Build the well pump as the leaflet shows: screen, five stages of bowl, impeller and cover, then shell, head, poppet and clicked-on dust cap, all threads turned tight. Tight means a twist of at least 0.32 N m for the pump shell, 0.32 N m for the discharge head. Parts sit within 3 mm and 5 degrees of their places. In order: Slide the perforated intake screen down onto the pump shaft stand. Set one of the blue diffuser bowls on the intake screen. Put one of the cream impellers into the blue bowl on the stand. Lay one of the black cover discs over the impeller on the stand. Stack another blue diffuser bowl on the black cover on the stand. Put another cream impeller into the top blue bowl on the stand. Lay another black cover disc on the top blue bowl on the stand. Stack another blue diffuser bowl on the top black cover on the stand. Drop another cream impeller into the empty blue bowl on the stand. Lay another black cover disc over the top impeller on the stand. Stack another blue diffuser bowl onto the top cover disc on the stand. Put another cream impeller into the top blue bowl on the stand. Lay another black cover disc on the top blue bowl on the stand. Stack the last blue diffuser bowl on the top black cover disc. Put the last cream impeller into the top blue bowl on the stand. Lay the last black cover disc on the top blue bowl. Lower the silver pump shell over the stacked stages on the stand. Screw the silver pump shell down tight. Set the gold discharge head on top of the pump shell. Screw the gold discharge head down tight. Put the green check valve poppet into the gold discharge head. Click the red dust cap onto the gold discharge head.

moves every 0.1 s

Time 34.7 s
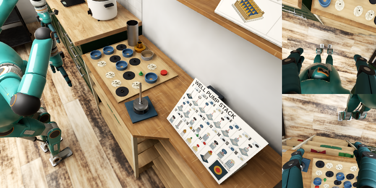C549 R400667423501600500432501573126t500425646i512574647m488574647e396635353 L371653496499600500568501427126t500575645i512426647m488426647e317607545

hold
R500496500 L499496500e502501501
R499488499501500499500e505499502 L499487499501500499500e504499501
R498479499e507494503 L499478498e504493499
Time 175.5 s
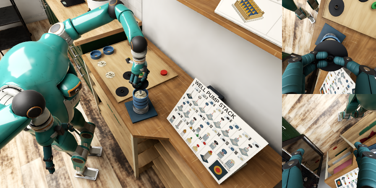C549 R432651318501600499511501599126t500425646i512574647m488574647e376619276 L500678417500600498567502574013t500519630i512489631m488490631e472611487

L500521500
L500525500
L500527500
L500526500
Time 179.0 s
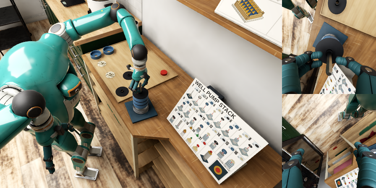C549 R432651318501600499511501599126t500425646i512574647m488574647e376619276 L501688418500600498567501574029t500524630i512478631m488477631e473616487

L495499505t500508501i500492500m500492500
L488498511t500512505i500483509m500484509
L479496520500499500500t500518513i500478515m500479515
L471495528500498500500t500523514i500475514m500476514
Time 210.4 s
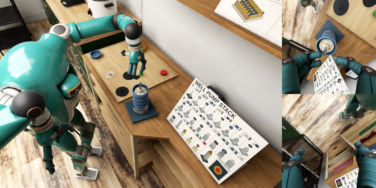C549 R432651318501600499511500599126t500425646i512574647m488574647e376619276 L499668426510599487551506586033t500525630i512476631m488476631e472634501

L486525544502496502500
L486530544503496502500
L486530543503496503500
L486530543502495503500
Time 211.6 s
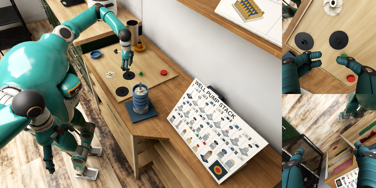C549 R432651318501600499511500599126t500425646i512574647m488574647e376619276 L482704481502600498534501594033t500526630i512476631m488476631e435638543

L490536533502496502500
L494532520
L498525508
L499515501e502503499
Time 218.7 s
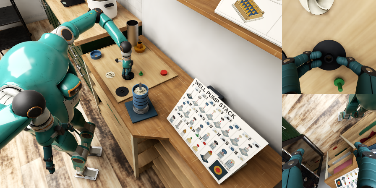C549 R432651318501600499511501599126t500425646i512574647m488574647e376619276 L479730492500600500530500595033t500526630i512476631m488476631e432647544

L499503500
hold
L500501500
hold
Lt500500499
hold
Li500499500
L500501500t500495500i500504500m500504500
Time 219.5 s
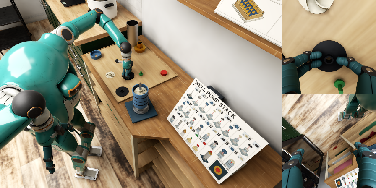C549 R432651318501600499511501599126t500425646i512574647m488574647e376619276 L479732492500600500530500595033t500526629i512476630m488476631e432648544

Li500505500m500505500
Lm500505500
Lt500497500i500505500m500505500
Li500505500m500505500
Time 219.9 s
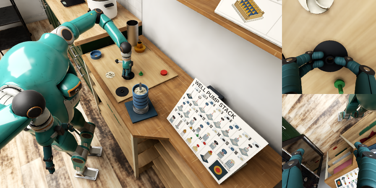C549 R432651318501600499511501599126t500425646i512574647m488574647e376619276 L479732492500600500530500595024t500521629i512480630m488480630e432648544

Lt500498500m500505500
Lt500503500i500504500m500505500
Li500504500m500505500
Li500504500m500505500
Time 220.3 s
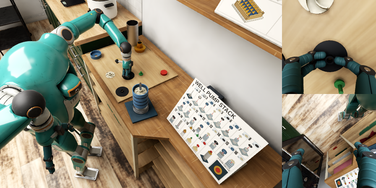C549 R432651318501600499511501599126t500425646i512574647m488574647e376619276 L479732492500600500530500595018t500522629i512486630m488487630e432648544

Li500504501m500505501
Li500504501m500505501
Li500504500m500505500
Li500505500m500505500
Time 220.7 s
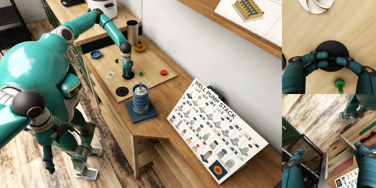C549 R432651318501600499511501599126t500425646i512574647m488574647e376619276 L479732492500600500530500595016t500524629i512490631m488492631e432648544

Li500505500m500500499
Lt500495500i500499500m500501500
Lt500493499i500500499m500502499
L500500500t500493499m500503499
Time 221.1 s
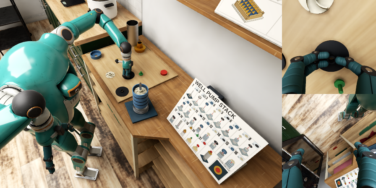C549 R432651318501600499511501599126t500425646i512574647m488574647e376619276 L479732492500600500530500595013t500522630i512492630m488492631e432647544

L500497500i500502499m500504498
L500491500
L500481500m500506496
L500471498
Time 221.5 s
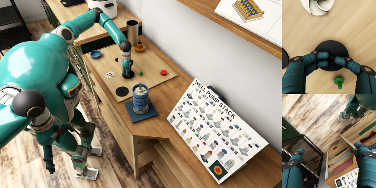C549 R432651318501600499511501599126t500425646i512574647m488574647e376619276 L479728492500600500530500595013t500521630i512492631m488491632e432645545

L503463490500502500500
L507459479500505500500m500505497
L510460468500507500500e522496489
L511463462500508500500
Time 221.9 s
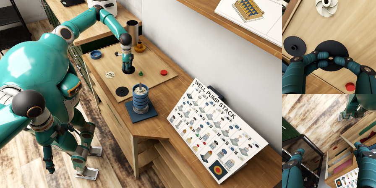C549 R432651318501600499511501599126t500425646i512574647m488574647e376619276 L481711484500600500536500593013t500521630i512492631m488491632e436641543

L512464459500509501500
L513463458500509501500
L513464459500509500500
L512465459500509500500
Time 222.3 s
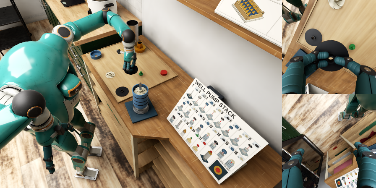C549 R432651318501600499511501599126t500425646i512574647m488574647e376619276 L486696466500600500548500588013t500521630i512492631m488491632e451642532

L512465459500509500500
L512464459500509500500e531488464
L513465458500509500500e528477463
L513466457500509500500e524470461
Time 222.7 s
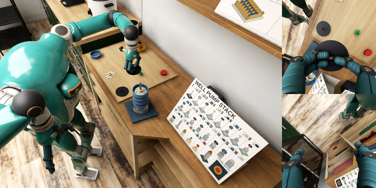C549 R432651318501600499511501599126t500425646i512574647m488574647e376619276 L491682451500600500558500581013t500521630i512492631m488491632e464637516

L514472455500508500500e522473458
L515478453500506500500e520479456
L514488453499504500500e517482456
L513494456499502499500e513486460
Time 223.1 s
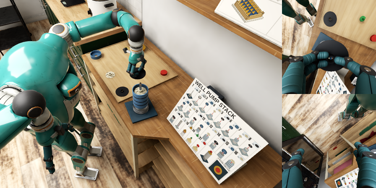C549 R432651318500600499511501599126t500425646i512574647m488574647e376619276 L497671429499600500567500574013t500521630i512492631m488491632e473627497

L510498467
L507501478
L504500489
hold
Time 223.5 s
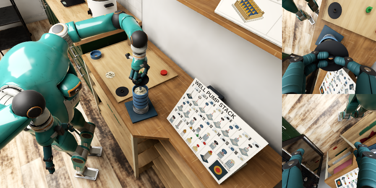C549 R432651318501600499511501599126t500425646i512574647m488574647e376619276 L500670418500600500567500574013t500521630i512492631m488491632e475625487

hold
hold
L500500500
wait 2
L499504499499500501500
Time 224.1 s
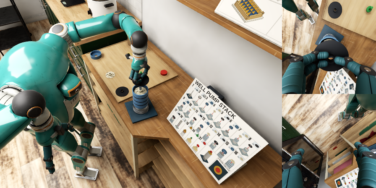C549 R432651318501600499511501599126t500425646i512574647m488574647e376619276 L500671418500600500567500574013t500521630i512492631m488491632e475625487

L499509498497500501500
L499510498
L499509499498500500500
L499508500
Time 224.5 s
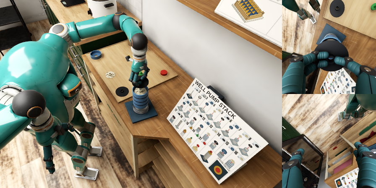C549 R432651318501600499511501599126t500425646i512574647m488574647e376619276 L500674417499600496567503574013t500521630i512492631m488491632e475628488

L500508501
L501509500i500502499m500506496
L500512500
L500518500
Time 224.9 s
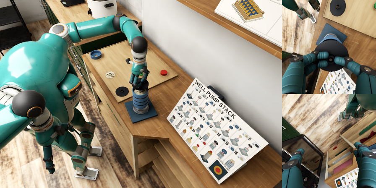C549 R432651318501600499511501599126t500425646i512574647m488574647e376619276 L500678417499600496567504574013t500521630i512492631m488491632e476630489

L500522500
L500519500
L499513500
L499507500
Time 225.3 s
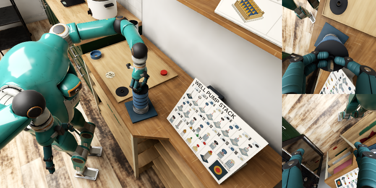C549 R432651318501600499511501599126t500425646i512574647m488574647e376619276 L500686417499600496567504574013t500521630i512492631m488491632e476634489

L500503500
hold
hold
hold
Lt500498499i500501499m500503498
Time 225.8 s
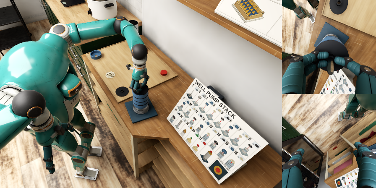C549 R432651318501600499511501599126t500425646i512574647m488574647e376619276 L500687417499600496567504574013t500521630i512492631m488491632e476635489

L499500500t500500499i500501500m500501500
Lt500502500i500498500m500498500
Lt500503500i500497500m500497500
Lt500504500i500495500m500495500
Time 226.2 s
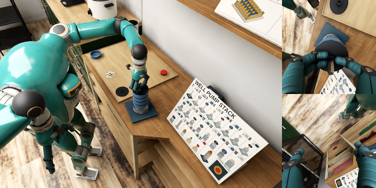C549 R432651318501600499511501599126t500425646i512574647m488574647e376619276 L500687417499600496567504574016t500523630i512490631m488490632e476635489

Lt500507500i500488500m500488499
Lt500504500i500488500m500488499
Lt500499500m500491499
Lt500496500
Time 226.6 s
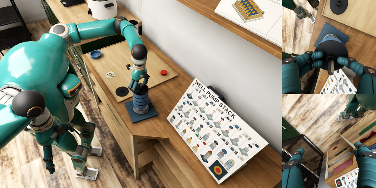C549 R432651318501600499511501599126t500425646i512574647m488574647e376619276 L500687417499600496567504574032t500528630i512479631m488478631e476635490

Lm500499500
hold
hold
L501497500
L501492501
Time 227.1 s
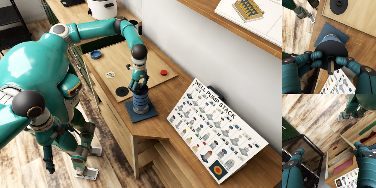C549 R432651318501600499511501599126t500425646i512574647m488574647e376619276 L500687417499600496567504574030t500524630i512477631m488477631e476634489

L501487501
L500484501
L500486501
L500493500
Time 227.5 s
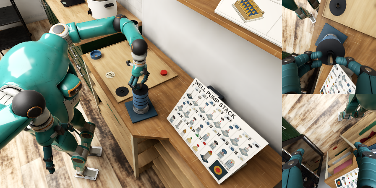C549 R432651318501600499511501599126t500425646i512574647m488574647e376619276 L500681418499600496567504574030t500524630i512477631m488477631e476631489

L501498500
L501499500
L500499500
hold
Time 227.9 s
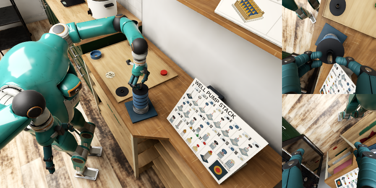C549 R432651318501600499511501599126t500425646i512574647m488574647e376619276 L500680417499600496567504574030t500524630i512477631m488477631e476631489

hold
hold
L495499505t500508500i500492500m500492500
L487498512t500513506i500483510m500483510
L476496522t500519514i500477516m500477516
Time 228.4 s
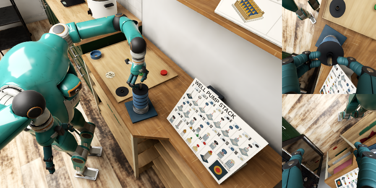C549 R432651318501600499511501599126t500425646i512574647m488574647e376619276 L499680419499600496567503574036t500527630i512474631m488474631e475631492

L467495531500501500500t500525514i500474513m500474513
L464499538500502500500t500524510i500478507m500478507
L465504542501503500500t500517504
L468510545501504501500
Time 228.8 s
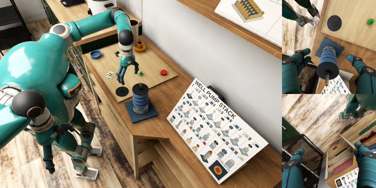C549 R432651318501600499511500599126t500425646i512574647m488574647e376619276 L484679435500600496569503572098t500557646i512443647m488443647e468630510

L470513546501504501500
L471515547501505501500
L471515546500505501500
L471516546500505500500
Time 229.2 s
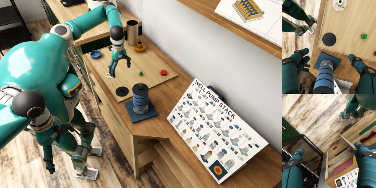C549 R432651318501600499511500599126t500425646i512574647m488574647e376619276 L473684453499600497573503568103t500560646i512441647m488441647e453630530

L471515546501505500500
L472515546501505500500
L473514544501505500500
L481510530e459490516
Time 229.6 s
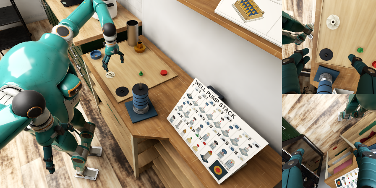C549 R432651318501600499511500599126t500425646i512574647m488574647e376619276 L459692475500600497579502562103t500560646i512441647m488441647e429623544

L490505516e479503508
L495503510500501501500e488510505
Re499500500 L496503509e489511506
L495503509500501500500e488508504
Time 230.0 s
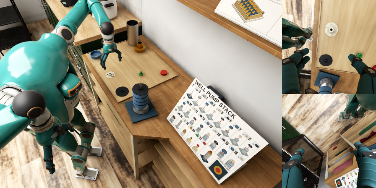C549 R432651318501600499511500599126t500425646i512574647m488574647e376619276 L456693481499600498580502560103t500560646i512441647m488441647e421626548

L494503509e487503504
L494503509e486495502
L495502509501501500500e488499503
L495505506500503501500e493523505
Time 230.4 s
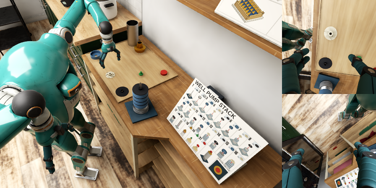C549 R432651318500600499511501599126t500425646i512574647m488574647e376619276 L453695485499600498581502559103t500560646i512441647m488441647e416626549

L495503507500502500500e493547509
L493504512500500500500e485542509
Re501501500 L492504516e477509506
Re500501500 L490504517501501499500e474488504
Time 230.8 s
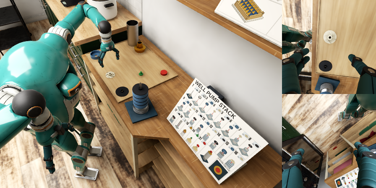C549 R432651318501600499511501599126t500425646i512574647m488574647e376618276 L451696488499600497582502558103t500560646i512441647m488441647e409639553

L490505516501502500500e476489502
L490505515e475493503
L490506516500501500500e475495502
L487507520501502500500e470495502
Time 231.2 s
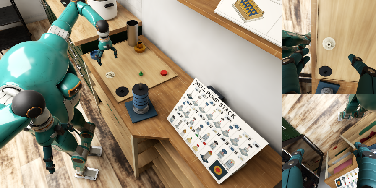C549 R432651318501600499511501599126t500425646i512574647m488574647e376618276 L446698496499600498583502556103t500560646i512441647m488441647e398635554

L484508526501503500500e461501502
L481509531501503500500e455514500
L478511536501504500500e446526498
L474514542501505500500e439529492
